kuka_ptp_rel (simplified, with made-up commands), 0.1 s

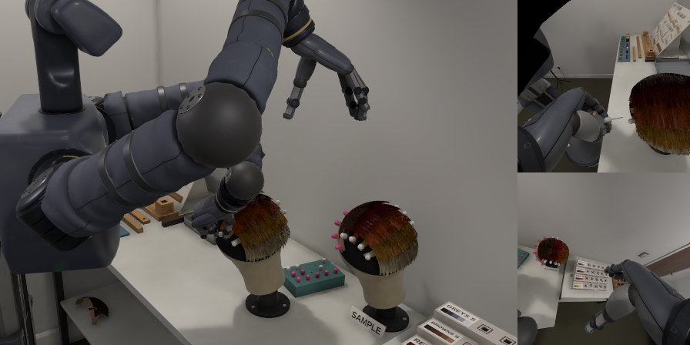R joints 130 40 -84 100 94 -97 60, 487 -148 619, 0 0 -100, 100 0 0, 96, tips 15 -12 123, 21 106 124, 4 106 125, -13 107 122, -28 104 102. L joints 101 4 -107 106 119 -106 -108, 347 68 289, 27 31 -91, 82 -57 5, 0, tips 15 -36 124, 16 -58 125, 6 -45 63, -10 -43 56, -22 -42 51. Torso joints 755. Base. Camera 189 -1001 849, 20 91 -36, 98 -21 3

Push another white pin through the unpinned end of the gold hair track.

R: PTP_REL {A1 -0.08, A2 -0.05, A3 -0.05, A4 -0.02, A5 -0.06, A6 0.07, A7 0.01}
L: PTP_REL {A1 -0.21, A2 -0.17, A3 -1.45, A4 0.96, A5 -1.19, A6 -0.36, A7 -1.13}
L: GRIP(0.1)
